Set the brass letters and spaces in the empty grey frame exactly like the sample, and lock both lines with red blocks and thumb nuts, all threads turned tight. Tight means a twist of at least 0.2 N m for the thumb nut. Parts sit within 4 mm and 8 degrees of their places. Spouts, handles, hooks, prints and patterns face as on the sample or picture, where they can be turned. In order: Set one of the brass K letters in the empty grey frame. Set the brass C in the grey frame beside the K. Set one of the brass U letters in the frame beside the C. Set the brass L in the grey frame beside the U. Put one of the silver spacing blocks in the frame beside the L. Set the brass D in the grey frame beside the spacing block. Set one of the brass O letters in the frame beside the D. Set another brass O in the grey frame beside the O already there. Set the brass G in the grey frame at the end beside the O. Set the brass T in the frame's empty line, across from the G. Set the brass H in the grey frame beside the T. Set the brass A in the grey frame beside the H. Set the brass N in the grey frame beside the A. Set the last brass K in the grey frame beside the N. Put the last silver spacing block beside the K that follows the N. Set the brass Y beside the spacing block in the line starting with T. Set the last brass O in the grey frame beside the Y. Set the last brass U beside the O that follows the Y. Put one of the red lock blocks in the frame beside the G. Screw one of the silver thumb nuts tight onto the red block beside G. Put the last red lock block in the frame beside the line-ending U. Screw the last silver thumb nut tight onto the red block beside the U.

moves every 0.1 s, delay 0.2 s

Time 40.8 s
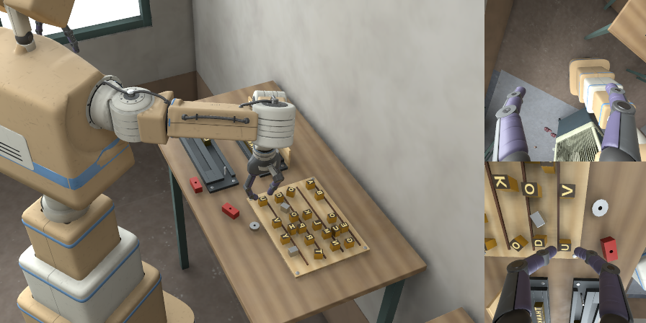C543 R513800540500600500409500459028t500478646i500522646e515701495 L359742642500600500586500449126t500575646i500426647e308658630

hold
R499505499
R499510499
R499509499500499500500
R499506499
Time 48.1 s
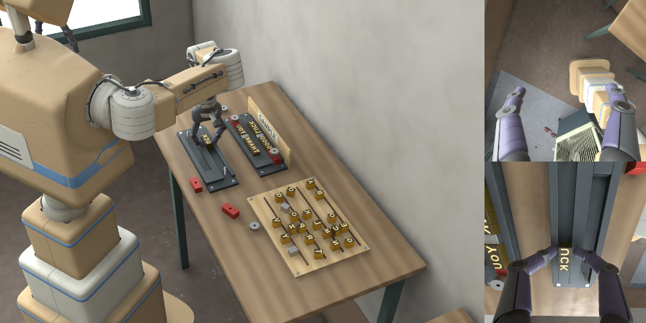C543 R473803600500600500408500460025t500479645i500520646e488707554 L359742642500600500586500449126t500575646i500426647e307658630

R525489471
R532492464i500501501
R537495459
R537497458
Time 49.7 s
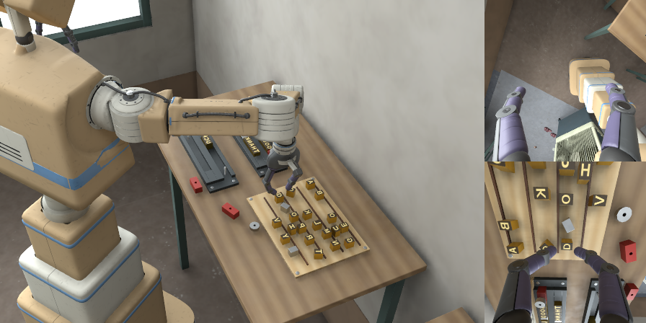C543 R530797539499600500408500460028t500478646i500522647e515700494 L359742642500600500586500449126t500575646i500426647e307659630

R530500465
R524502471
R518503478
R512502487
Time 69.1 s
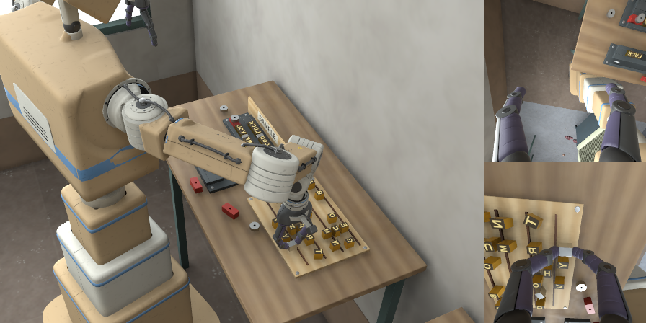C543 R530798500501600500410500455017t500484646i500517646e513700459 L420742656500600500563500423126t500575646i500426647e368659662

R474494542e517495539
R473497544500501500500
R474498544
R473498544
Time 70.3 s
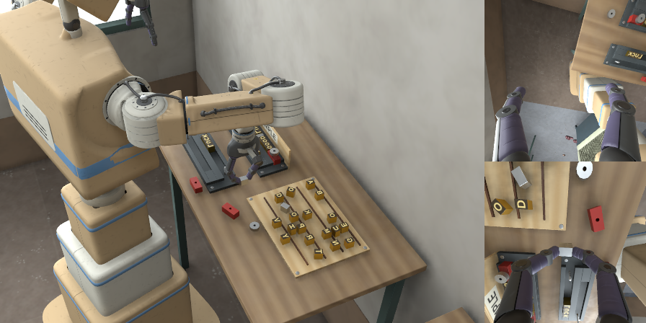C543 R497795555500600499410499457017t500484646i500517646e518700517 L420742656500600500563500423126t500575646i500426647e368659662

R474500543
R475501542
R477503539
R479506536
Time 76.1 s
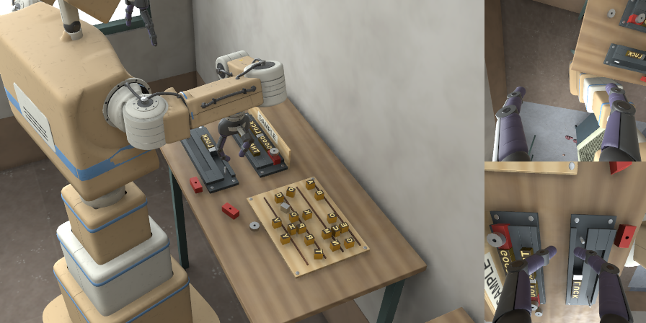C543 R497796571500600500409500459027t500478646i500522646e515701525 L420742657500600500563500423126t500575646i500426647e367659662

R536499461
R534500463
R531502465
R526503471
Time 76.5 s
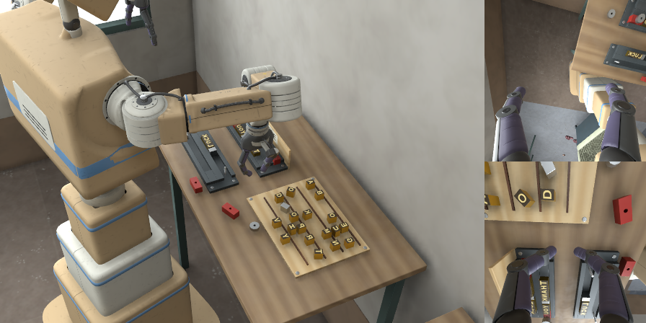C543 R513796555500600500409500459027t500478646i500522646e521699508 L420742657500600500563500423126t500575646i500426647e368658663

R521505476
R514506484
R507506492
R502504497
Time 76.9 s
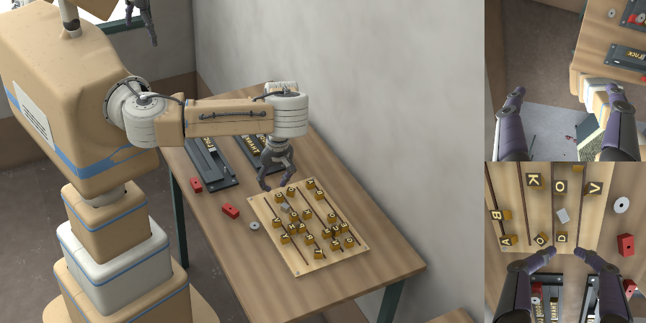C543 R524798544500600500409500459027t500478646i500522646e522700498 L420742656500600500563500423126t500575646i500426647e368658663

hold
hold
hold
hold
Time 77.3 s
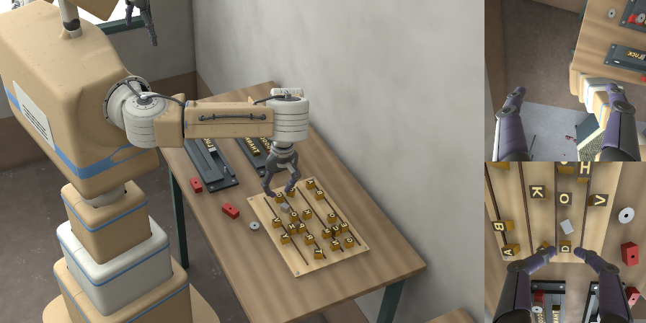C543 R525800543500600500409500459027t500478646i500522646e522700498 L420742656500600500563500423126t500575646i500426647e368658663

hold
R499498500
hold
hold
R499499500
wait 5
R498505500
R497510501500501500500
R498510501
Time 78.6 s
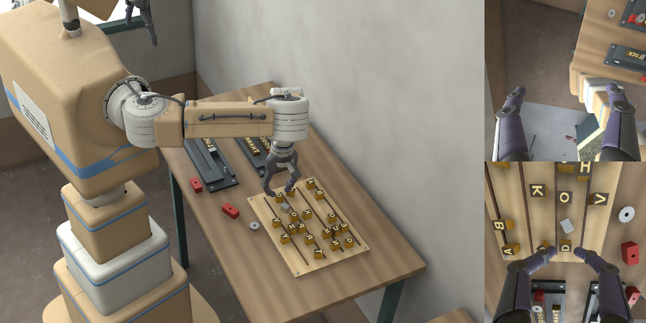C543 R525800543500600500409500459027t500478646i500522646e522701499 L420742656500600500563500423126t500575646i500426647e368658663

R499506500
R499503499
hold
hold
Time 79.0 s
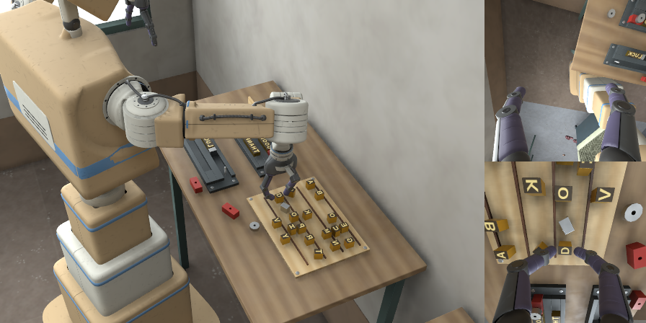C543 R524804544500600500408500460027t500478646i500522646e522703500 L420742656500600500563500423126t500575646i500426647e368658663

hold
Rt500505500i500496500
hold
Rt500505500i500496500
Rt500502499i500497499
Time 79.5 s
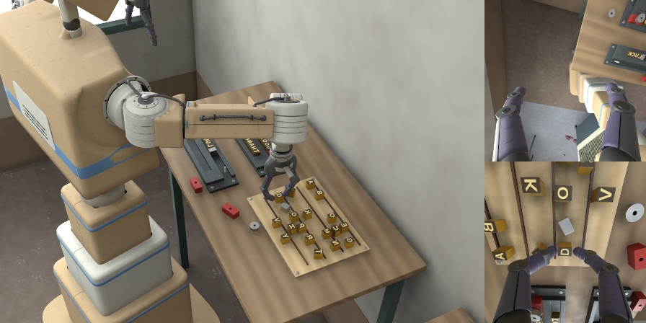C543 R524804544500600500408500460021t500481646i500519646e522703500 L420742656500600500563500423126t500575646i500426647e368658663

Rt500506497i500489496
Rt500511495i500482493
R498494500500498500500t500513495i500480492
R496486502500494500500
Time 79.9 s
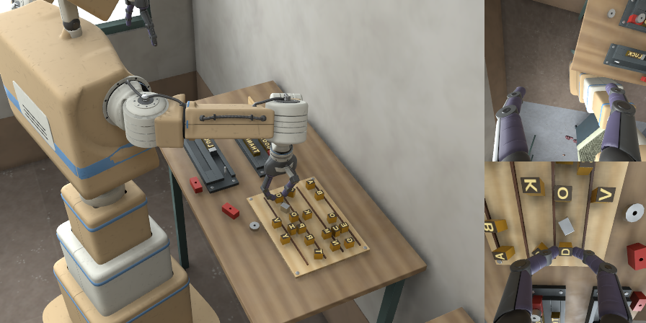C543 R524804544500600500408500460017t500483645i500517646e522703500 L420742656500600500563500423126t500575646i500426647e368658663

R492482507500485500500t500513495
R487484512500474500500
R481488517500465500500
R478492520500459500500
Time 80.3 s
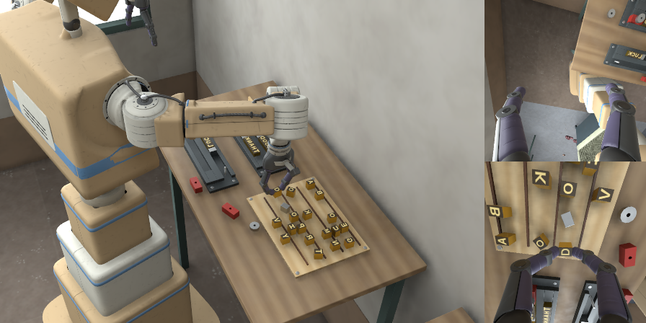C543 R521799547500600500419500441017t500483645i500516646e522700501 L420742656500600500563500423126t500575646i500426647e368658663

R477496520500457500500
R476497521500455500500e494493529
R476498521500455501500e493493530 L499499499
R477498521500456501500e492495529
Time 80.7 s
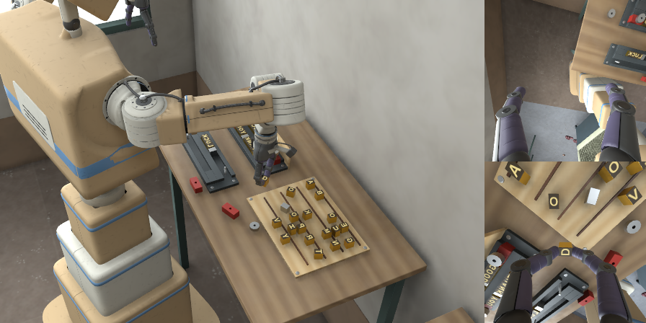C543 R512797556501600500470500404017t500483645i500516646e520697512 L420742656500600500563500423126t500575646i500426647e368658663

R477499521501456500500e491496527
R477499521501456500500e490496527
R478499520500456500500e488496528
R477498521500455500500e485495529
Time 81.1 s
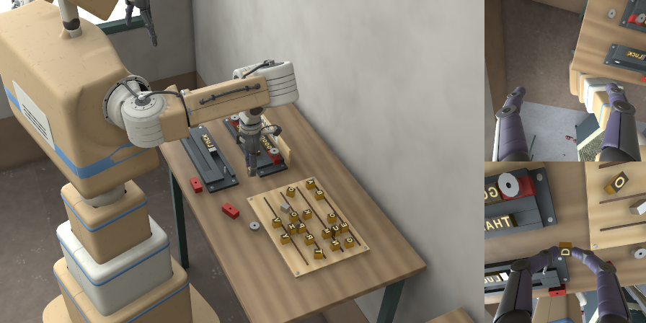C543 R502797565500600500535500406017t500483645i500516646e515695524 L420742657500600500563500423126t500575646i500426647e368658663

R477498520501456501500e484496526
R477498520501455501500e482496526
R478498520501456500500
R477499521500455500500
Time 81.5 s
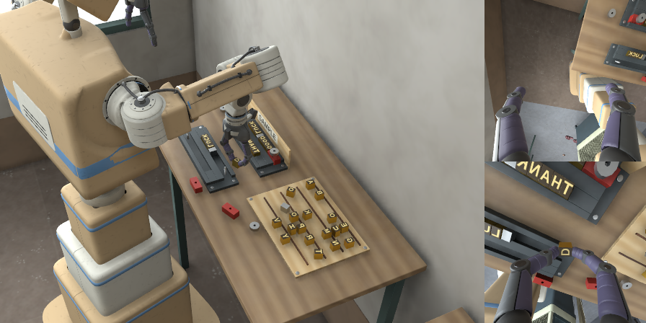C543 R492797574500600500585500448016t500483645i500516646e509692535 L420742657500600500563500423126t500575646i500426647e368659663

R478500520500457500500
R479501519501459500500
R482502516501465500500
R486503512500471500500
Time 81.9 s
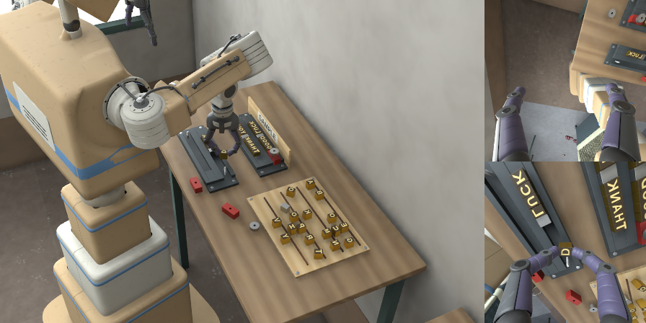C543 R483798583500600500600500509017t500483645i500516646e499691545 L420742657500600500563500423126t500575646i500426647e368659663

R490503508500480500500
R494503503501489500500
R497502501501495501500
hold
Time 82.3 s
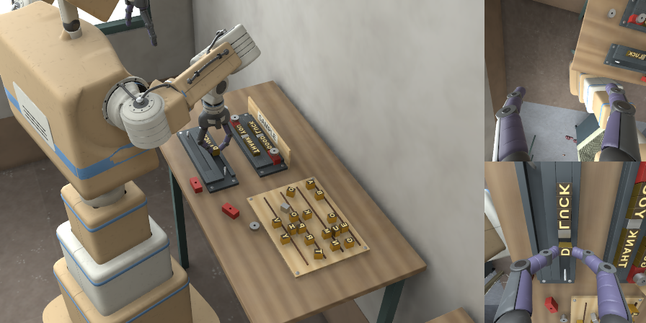C543 R478799587500600500592500539017t500483645i500516646e494691550 L420742657500600500563500423126t500575646i500426647e368659663

hold
R500499498500500499500
hold
R500499499500500500500
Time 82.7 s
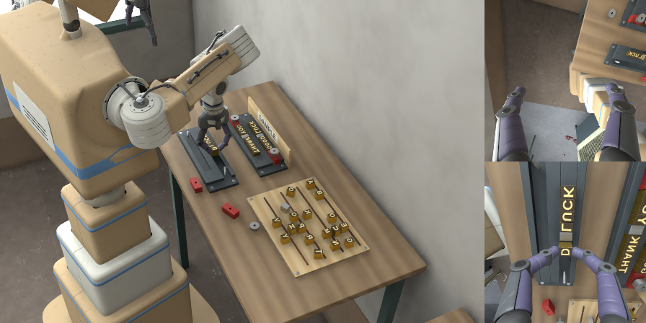C543 R478800587500600500591500541017t500483645i500516646e494691550 L420742657500600500563500423126t500575646i500426647e368659663

hold
hold
hold
hold
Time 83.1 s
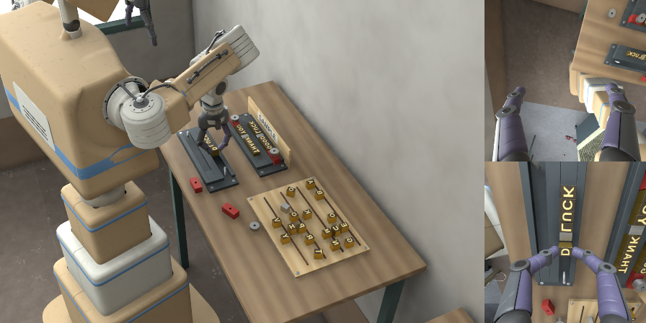C543 R478800587500600500591500541017t500483645i500516646e494692550 L420742657500600500563500423126t500575646i500426647e368659663

hold
hold
R500498498
R500498497
hold
R500499498
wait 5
R499500500500501500500
R499502502500503500500
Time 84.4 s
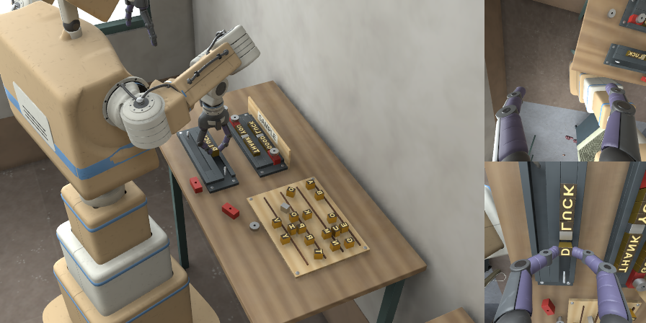C543 R478800587500600500591500541017t500483645i500516646e494692550 L420742657500600500563500423126t500575646i500426647e368659663

R499503502
R499503500
R499502499
hold
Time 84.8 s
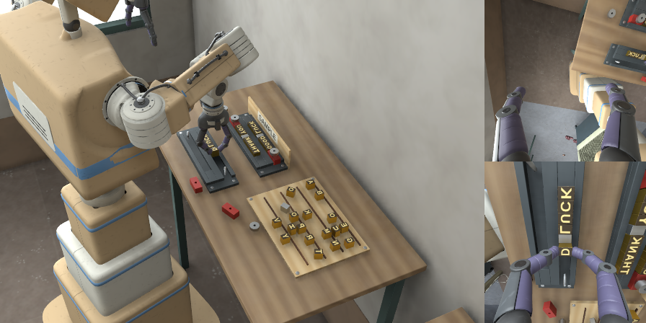C543 R478802588500600500592500539016t500483645i500516646e493693551 L420742657500600500563500423126t500575646i500426647e368659663

R499499498501500500500
hold
hold
R499501500
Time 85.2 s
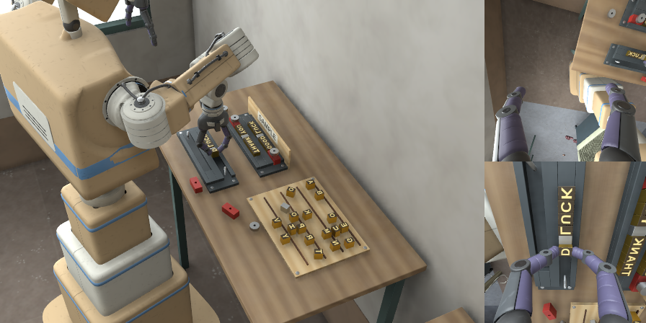C543 R478802588500600500592500539016t500483645i500516646e493693551 L420742657500600500563500423126t500575646i500426647e368659663

R499503501
R499503500
R499501499
R499500499
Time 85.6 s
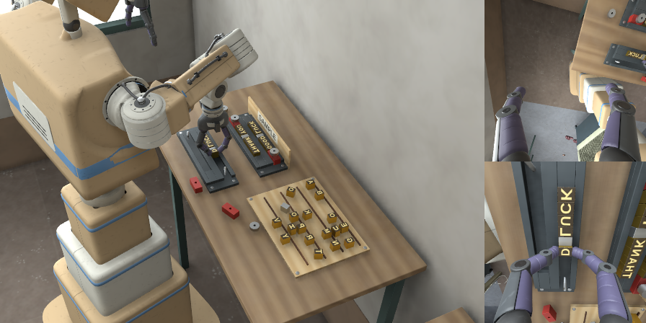C543 R477803589500600500592500539016t500483645i500516646e493695551 L420742657500600500563500423126t500575646i500426647e368659663

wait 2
Rt500509497i500485495
Rt500503499i500495498
Rt500499500i500501500
Rt500497500i500503500
hold
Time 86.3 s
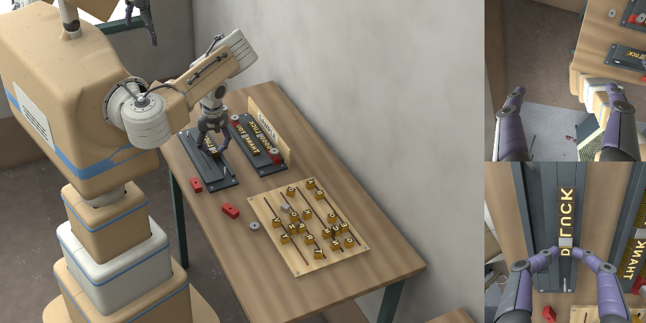C543 R477804589500600500592500539018t500483645i500517646e493695551 L420742657500600500563500423126t500575646i500426647e368659663

hold
Ri500501500
hold
R501497498
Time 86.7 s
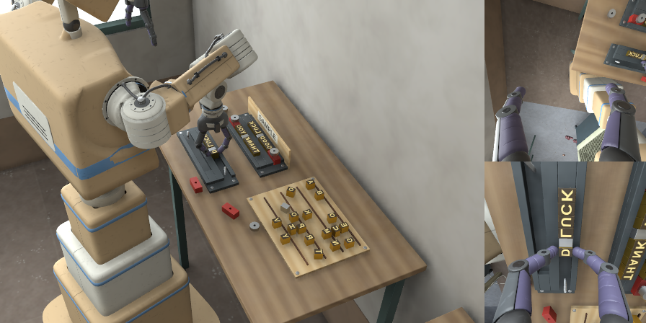C543 R477804589500600500592500539023t500480645i500519646e493695551 L420742657500600500563500423126t500575646i500426647e368659663

R502490497500502500500i500501500
R506485494500507500500t500499500i500501500
R517485485500519500500t500498500i500501500
R527489477500531500500i500501501
R535493471500540500500t500499501i500501501
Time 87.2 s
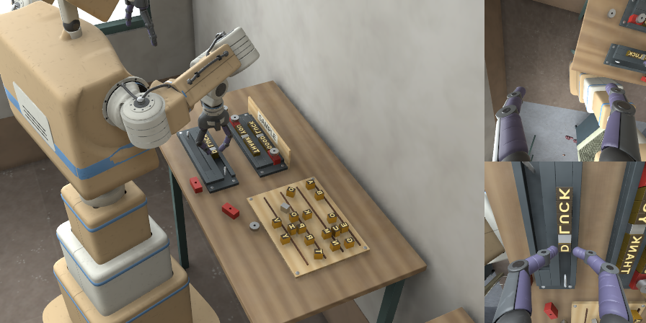C543 R479800587500600500595500531024t500480645i500520646e497692548 L420742657500600500563500423126t500575646i500426647e368659663

R539495468500545500500t500499501
R539497467500546500500
R539498467500545500500
R539499467499546500500
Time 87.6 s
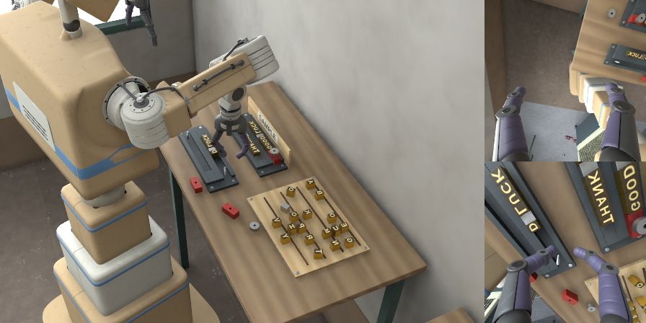C543 R495797575500600501596500472027t500478646i500522647e510692533 L420742657500600500563500423126t500575646i500426647e368659663

R539499467499546500500e517502466
R539499468500545500500
R540499468500546500500
R539500468500545500500
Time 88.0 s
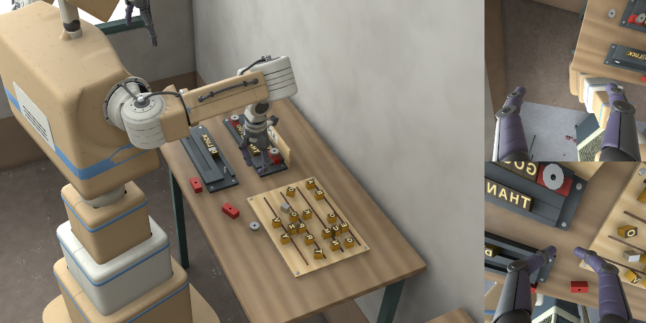C543 R512797562500600500556500417028t500478646i500522647e518693517 L420742657500600500563500423126t500575646i500426647e368658663

R540499467500546499500
R538498468500545499500
R538498468500546500500
R540499467499546500500
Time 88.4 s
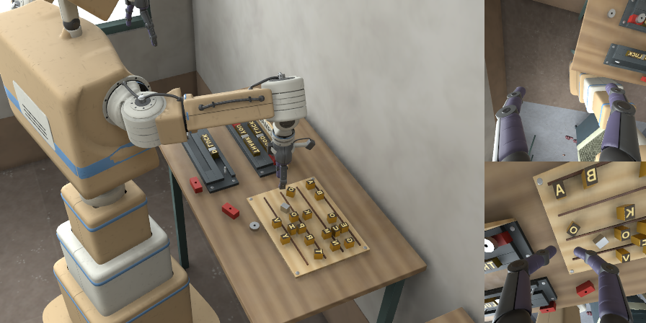C543 R530797549500600501492501400028t500478646i500522647e521696503 L420742656500600500563500423126t500575646i500426647e368658663

R538500469499544500500
R537500470500543500500
R533501474500539499500
R527502478500532499500
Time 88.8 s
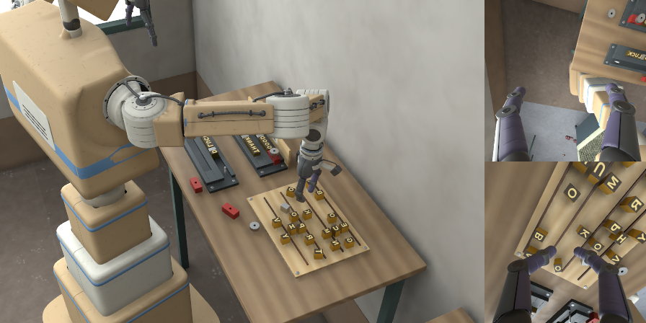C543 R547798535499600500431500428028t500478646i500522647e522699495 L420742656500600500563500423126t500575646i500426647e368658663

R519502483500524499500
R512502488500516499500
R506502494500509499500
R502501498
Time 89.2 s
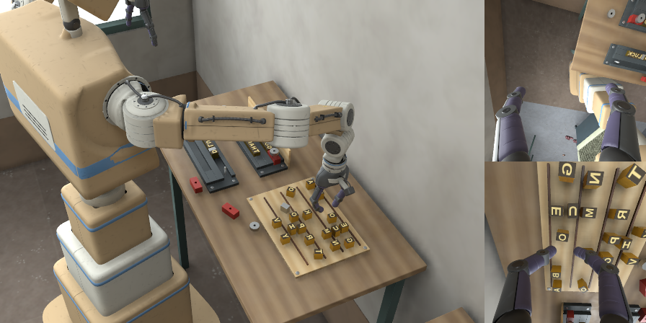C543 R558799527500600501406500465028t500478646i500522647e522703495 L420742656500600500563500423126t500575646i500426647e368658663

hold
hold
hold
hold
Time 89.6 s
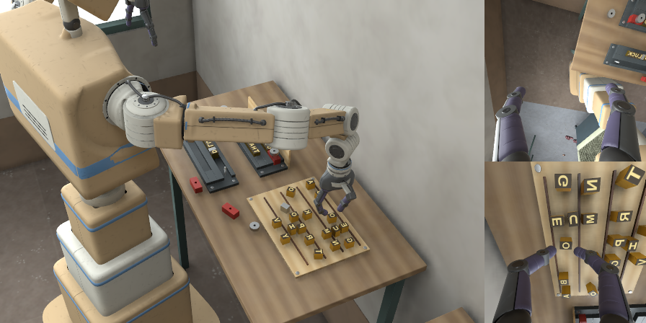C543 R560800526500600501405501469028t500478646i500522647e522703495 L420742656500600500563500423126t500575646i500426647e368658663

hold
R497497500
hold
R498498500
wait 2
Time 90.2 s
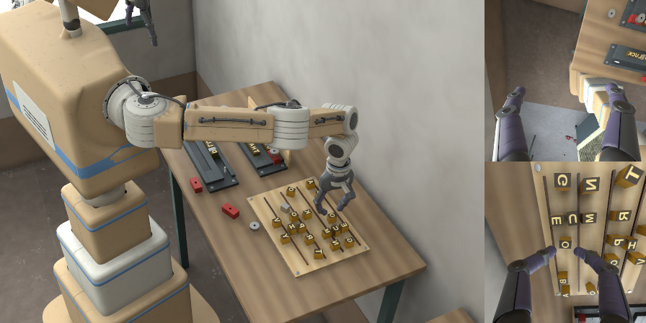C543 R559800526501600501405501469028t500478646i500522647e522703495 L420742656500600500563500423126t500575646i500426647e368658663

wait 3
R499499498499500501500
R500501496
R500505497
R499508498
R498508499
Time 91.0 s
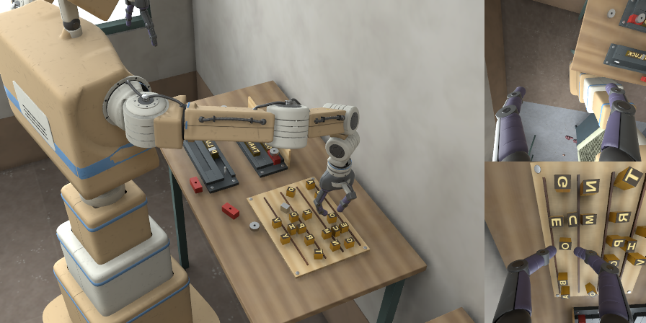C543 R560801525499600500405499469028t500478646i500522647e522704496 L420742656500600500563500423126t500575646i500426647e368658663

R498506499
hold
hold
hold
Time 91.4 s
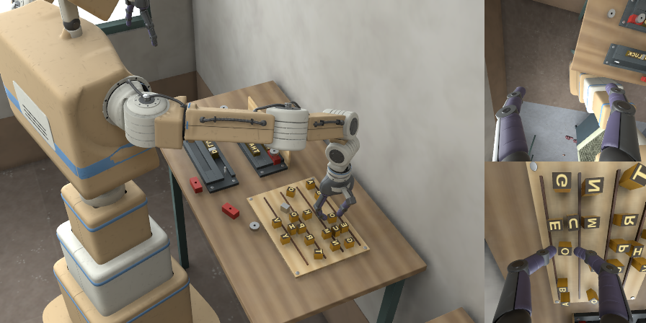C543 R560804525499600500405499469028t500478646i500522647e521706497 L420742656500600500563500423126t500575646i500426647e368658663

Rt500506500i500494500
hold
Rt500502499i500497499
Rt500506498i500491497
Rt500510496i500485494
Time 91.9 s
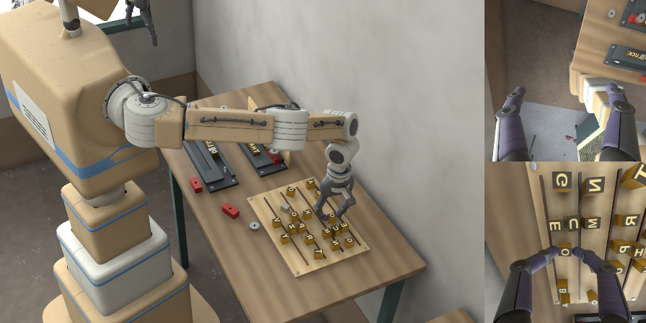C543 R560804525500600500405499469020t500482647i500518647e521706497 L420742656500600500563500423126t500575646i500426647e368658663

Rt500513495i500482492
R497493500i500481492
R496484501t500512495i500482493
R491476506t500513495
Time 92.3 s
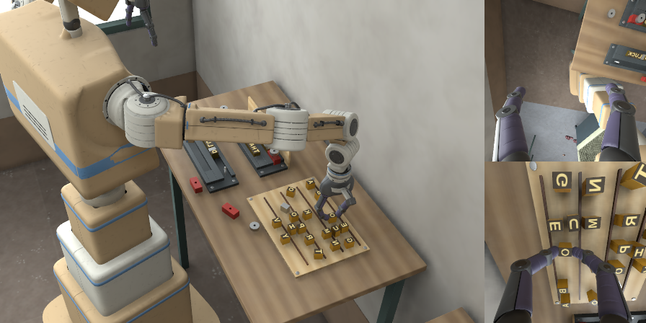C543 R560804525499600500405499469017t500483646i500516646e522706497 L420742656500600500563500423126t500575646i500426647e368658663

R481472513500499500500e502480495
R471475520
R462481527500498500500
R457487532
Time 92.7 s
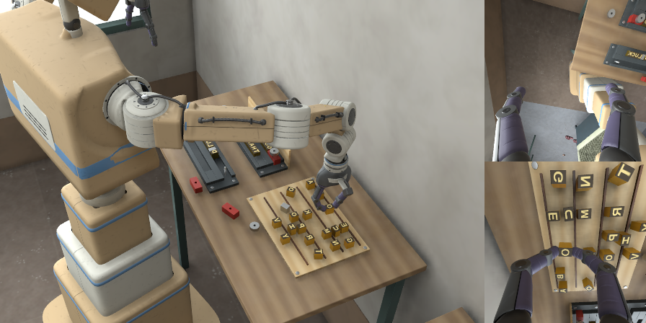C543 R555795529500600500405500468017t500483645i500516646e522698493 L420742656500600500563500423126t500575646i500426647e368658663

R456493532500498501500t500511496
R456497532
R456499532499499501500
R456499532500498501500i500484494
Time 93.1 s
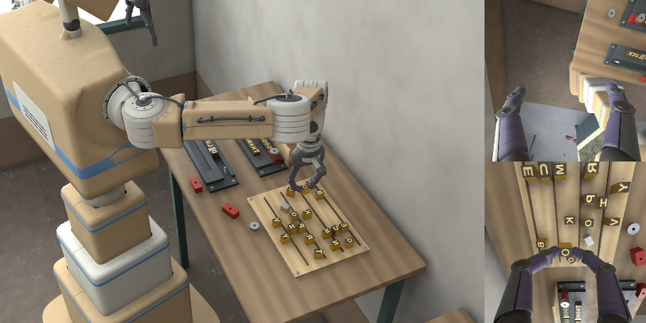C543 R537791542500600500406500466017t500483646i500516646e522697497 L420742656500600500563500423126t500575646i500426647e368658663

R456499532
R456499532500498500500t500511496e493501534
R456498532t500510496e491500540
R455498533500498500500i500485494e487495541
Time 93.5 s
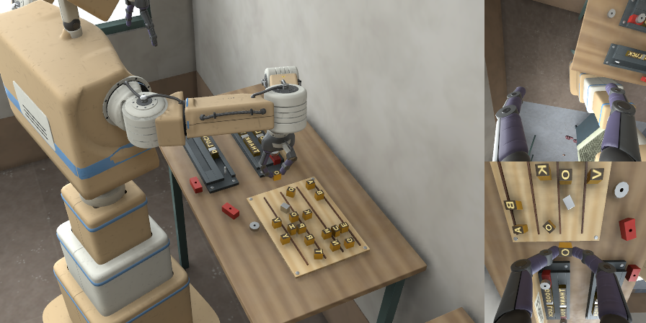C543 R518791556500600500407500464017t500483646i500516646e520699510 L420742656500600500563500423126t500575646i500426647e368658663

R456499531e485497542
R457498532501498501500e483501540
R457500531e479498540
R459501530500499500500e474496540
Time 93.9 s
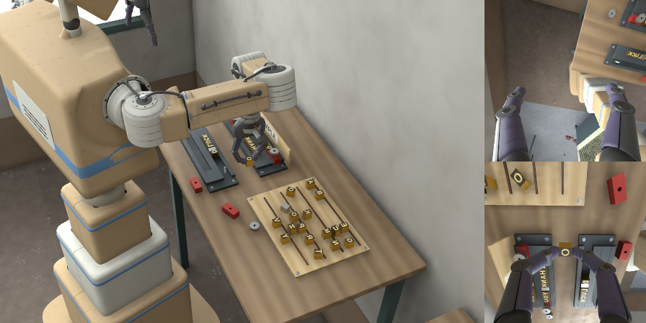C543 R499791570500600499408500461017t500483646i500516646e513698527 L420742657500600500563500423126t500575646i500426647e368658663

R462503528500498500500e474502537
R471510520e479508526
R485518509e488515513
R495518502e494514506
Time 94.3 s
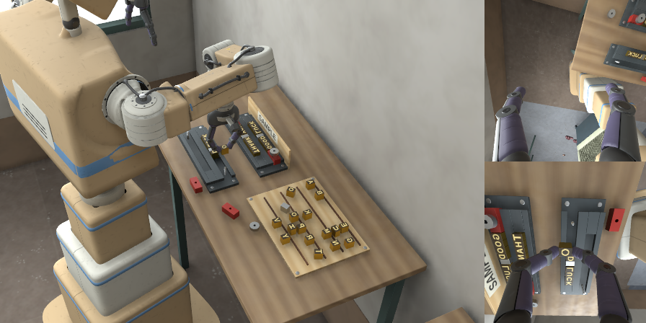C543 R481793583500600499409499459017t500483646i500516646e503698543 L420742657500600500563500423126t500575646i500426647e368659663

R499513498
R500506498
hold
hold
